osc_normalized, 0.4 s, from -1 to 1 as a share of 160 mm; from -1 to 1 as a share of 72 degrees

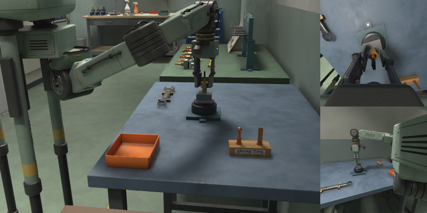R 667 112 986, 0 0 -100, 91 -41 0, 33. Base. Camera 564 -1074 1292, -5 95 -32, 100 4 -2

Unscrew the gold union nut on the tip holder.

[0.000, 0.000, 0.000, -0.001, 0.000, -0.631, 0.44, 0.000, 0.000, 0.000]
